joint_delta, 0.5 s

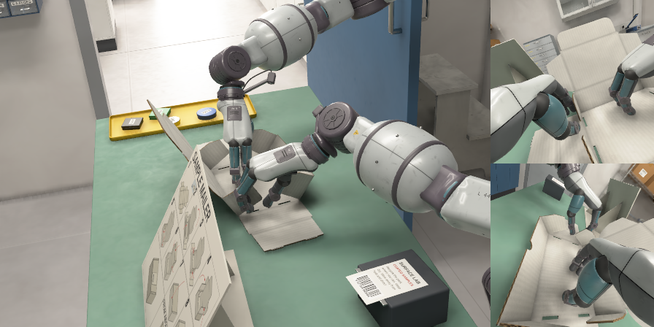R joints 56 51 -61 82 98 -60 -59, 677 -284 883, 1 0 -100, 26 96 0, 49, tips 21 23 154, 30 93 154, 6 93 155. L joints 53 22 -74 100 1 -70 89, 684 -108 907, 28 -25 -93, -96 -12 -26, 25, tips 21 -35 154, 30 -80 155, 6 -81 154. Torso joints 566. Base. Camera 901 1039 1675, -15 -85 -50, -97 22 -9

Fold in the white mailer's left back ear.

R487496508486519510470501t498499500i500500501m500501500 L559386465381513383437500t500500500i501500499m500500500 T499 B500500500
